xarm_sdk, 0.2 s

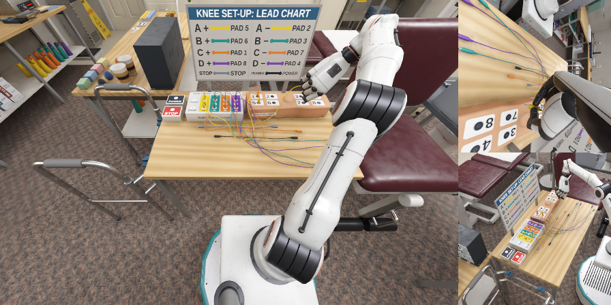R 684 -206 156, 53 19 -83, -68 67 -29, 0, tips 25 54 154, 26 79 156, 9 64 89, -15 61 80, -31 59 73. Base. Head 0 54. Camera 15 155 625, 58 0 -81, 0 -100 0
arm.set_servo_cartesian([683.6, -205.8, 156.1, -160.8, 29.1, -125.1])
arm.set_gripper_position(0)
arm.move_thumb(24.6, 53.8, 154.0)
arm.move_index(26.0, 78.9, 156.3)
arm.move_middle(9.1, 63.7, 89.3)
arm.move_ring(-14.7, 60.5, 79.7)
arm.move_little(-31.3, 59.4, 72.6)
base.move(0.0, 0.0, 0.0)
head.move(0.1, 54.5)

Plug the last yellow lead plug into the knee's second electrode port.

arm.set_servo_cartesian([697.7, -184.1, 160.4, -160.8, 38.0, -129.6])
arm.move_thumb(27.5, 72.8, 143.9)
arm.move_index(29.9, 61.0, 145.6)
arm.move_middle(9.1, 63.6, 89.4)
arm.move_ring(-14.7, 60.4, 79.4)
arm.move_little(-30.6, 58.7, 73.5)
